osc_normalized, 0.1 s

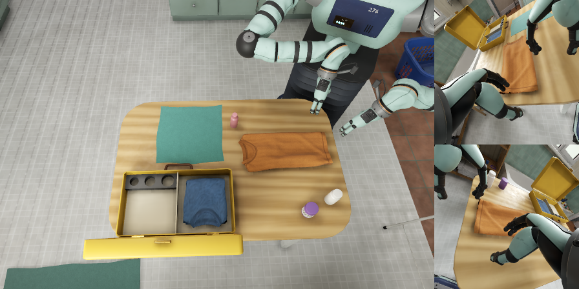R 369 -3 118, -8 18 -98, 98 -14 -11, 53, tips 13 7 105, 18 72 105, 3 72 105. L 414 120 118, -17 -9 -98, -84 53 10, 52, tips 13 -7 104, 18 -71 105, 3 -72 105. Base. Camera 1085 -105 981, -42 -18 -89, -41 91 1

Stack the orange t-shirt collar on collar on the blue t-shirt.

[-0.001, 0.004, 0.001, 0.000, 0.000, 0.000, -0.30, 0.000, 0.000, 0.000, 0.000, 0.000, 0.000, 0.000, 0.000, 0.000, -0.001, 0.004, 0.000, 0.000, 0.000, 0.000, -0.30, 0.000, 0.000, 0.000, 0.000, 0.000, 0.000, 0.000, 0.000, 0.000, 0.022, 0.171, -0.097]
